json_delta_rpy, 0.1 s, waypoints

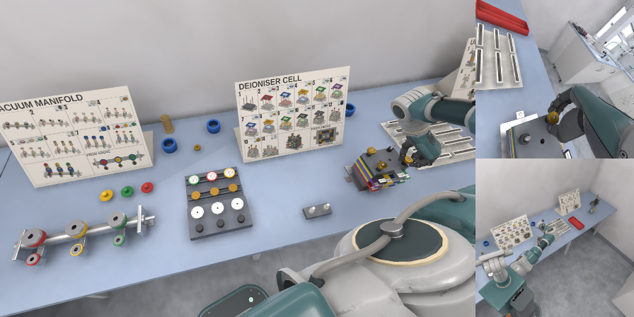R 223 -713 129, 0 -1 -100, -85 -52 0, 16, tips 13 29 124, 24 60 125, 6 60 125, -10 43 56, -22 42 51. Base. Head -27 55. Camera 115 -40 714, 51 -25 -82, -45 -89 0

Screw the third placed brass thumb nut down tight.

{"arm": {"position": {"x": 0.5, "y": -0.4, "z": 0.2}, "rotation": {"roll": -0.2, "pitch": -0.4, "yaw": -3.4}, "grip": 0.02, "thumb": {"thumb_x": 11.4, "thumb_y": 29.1, "thumb_z": -11.6}, "index": {"index_x": -2.7, "index_y": -12.9, "index_z": -4.9}, "middle": {"middle_x": -1.0, "middle_y": -14.6, "middle_z": -6.9}, "ring": {"ring_x": -0.2, "ring_y": 0.2, "ring_z": -0.4}, "little": {"little_x": 0.3, "little_y": 0.0, "little_z": 0.0}}, "base": {"forward": 0.3, "left": -0.3, "turn_left": 0.0}, "head": {"pan": 0.4, "tilt": -0.1}}
